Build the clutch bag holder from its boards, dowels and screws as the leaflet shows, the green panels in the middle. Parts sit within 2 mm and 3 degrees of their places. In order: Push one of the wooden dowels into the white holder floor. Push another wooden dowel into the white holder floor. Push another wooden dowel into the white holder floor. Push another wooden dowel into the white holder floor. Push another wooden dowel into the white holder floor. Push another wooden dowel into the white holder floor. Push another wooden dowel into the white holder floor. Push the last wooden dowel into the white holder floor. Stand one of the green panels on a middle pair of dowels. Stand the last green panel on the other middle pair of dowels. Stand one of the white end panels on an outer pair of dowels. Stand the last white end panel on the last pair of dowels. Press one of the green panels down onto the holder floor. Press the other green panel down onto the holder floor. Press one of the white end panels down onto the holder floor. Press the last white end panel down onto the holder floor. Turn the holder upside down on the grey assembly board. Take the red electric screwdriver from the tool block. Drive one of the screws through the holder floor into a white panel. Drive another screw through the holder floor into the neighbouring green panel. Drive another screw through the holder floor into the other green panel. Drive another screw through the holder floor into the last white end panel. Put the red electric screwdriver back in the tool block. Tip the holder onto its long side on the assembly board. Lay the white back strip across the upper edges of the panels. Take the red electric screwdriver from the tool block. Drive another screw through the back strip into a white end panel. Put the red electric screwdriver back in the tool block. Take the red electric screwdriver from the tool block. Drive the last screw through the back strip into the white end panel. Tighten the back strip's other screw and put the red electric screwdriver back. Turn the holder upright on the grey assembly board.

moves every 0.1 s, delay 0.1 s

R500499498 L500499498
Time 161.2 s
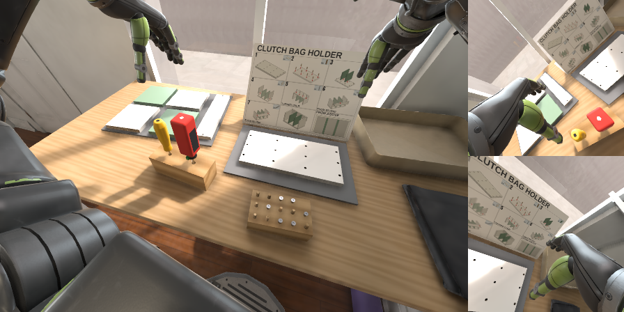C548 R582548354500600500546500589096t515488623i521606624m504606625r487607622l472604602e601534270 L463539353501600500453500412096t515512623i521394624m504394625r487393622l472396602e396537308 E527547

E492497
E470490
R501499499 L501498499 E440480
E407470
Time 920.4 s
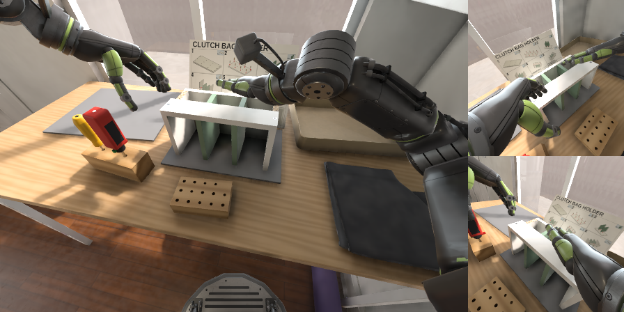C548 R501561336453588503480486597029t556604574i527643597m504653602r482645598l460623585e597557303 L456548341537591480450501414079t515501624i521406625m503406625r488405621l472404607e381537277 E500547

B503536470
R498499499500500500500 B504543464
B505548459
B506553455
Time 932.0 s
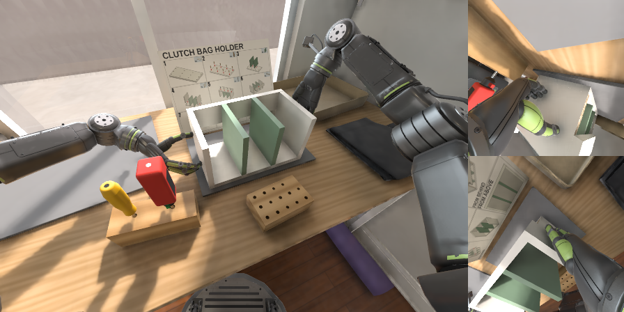C548 R539575367416542467539591516025t556604575i527639602m505648607r483640603l459619588e590550306 L473590340592503540470438573075t514498625i521407626m504409624r488405621l472404607e381558277 E500547

R514495494511500509500m500494505r500495503l501503497 L486486493508499502500
R515497492514500509500i501507494m500500501r500506495 L486483494511500504500t500502499i500499499m500499500
R515498491515500508500i501510491m500507495r500512489l500501499 L487482495511501504500
R516498490514500507500i501509492m500510492 L487481495510500504500i500499500
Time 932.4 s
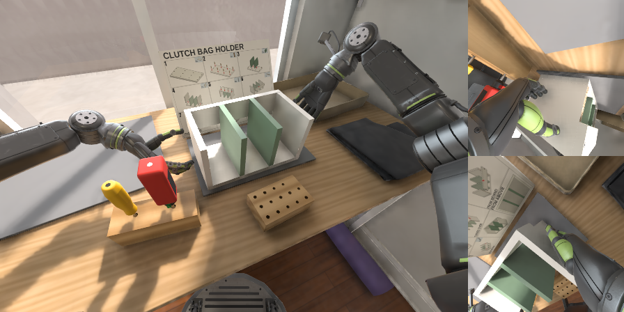C548 R544573365411537472528591531017t556604575i525632608m505639615r483633609l460623585e602555300 L467585338592501540472430566078t515499625i521407626m504406625r488405621l472404607e378556271 E500547

R522497483509500504500i501506493m500509492r500507493 L486479495506500502500
R530496474m500507493e530502471 L485477494
R534495466m500504495e531498467 L485474493
R533494462m500503496 L485472493
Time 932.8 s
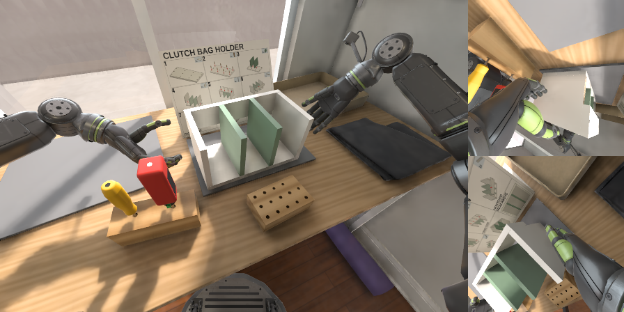C548 R555572357409535478523587544028t556604575i527643598m505651605r482645598l460623585e619559285 L460575335592500540474423559080t514501624i521406626m504405625r488405621l472404607e374553264 E500547

R527494466 L487476494
R519496474 L490482496
R510498486 L495490498
R503499495 L498497499
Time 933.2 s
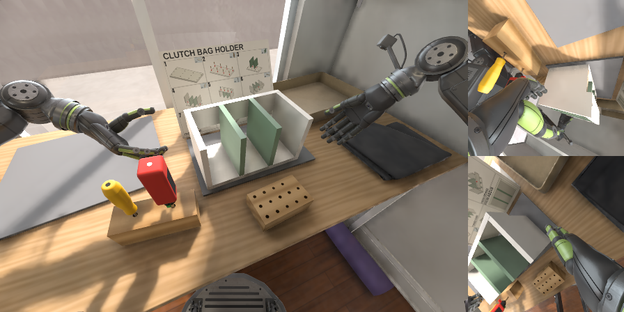C548 R565570344409535478523587544030t556604575i527643597m505653602r482645598l460623585e626559275 L455566334592500540475423559080t514501624i521406626m504405625r488405621l472404607e373551262 E500547

hold
hold
L500499499
hold
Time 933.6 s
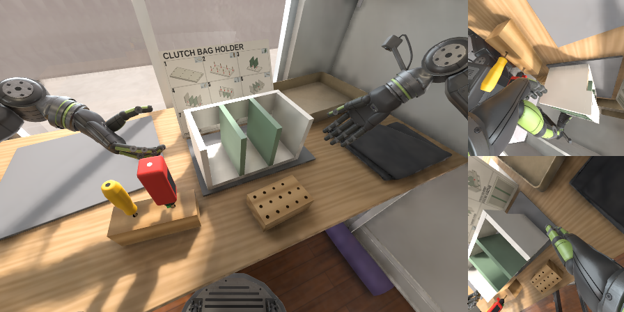C548 R566570343409535477523587543030t556604575i527643597m505653602r482645598l460623585e626559274 L455566333592500540474424559080t514501624i521406626m504405625r488405621l472404607e373551261 E500547

hold
hold
hold
hold
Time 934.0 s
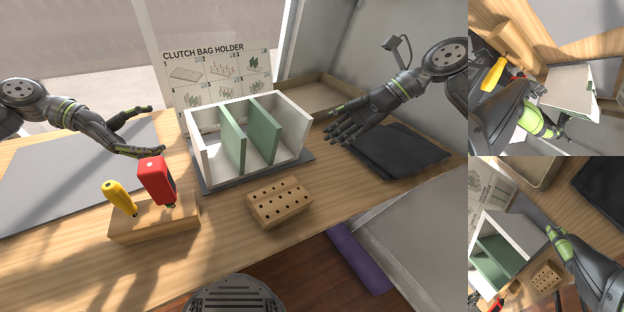C548 R566570343409535477523587543030t556604575i527643597m505653602r482645598l460623585e626559275 L455566333592500540474424559080t514501624i521406626m504405625r488405621l472404607e373551261 E500547

hold
hold
hold
hold
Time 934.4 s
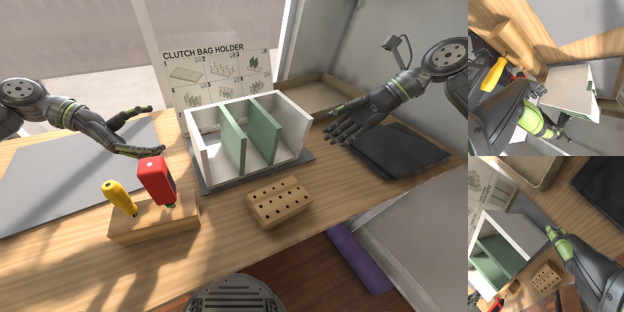C548 R566570343409535477523587543030t556604575i527643597m505653602r482645598l460623585e626559274 L455566333592500540474424559080t514501624i521406626m504405625r488405621l472404607e373551261 E500547

done
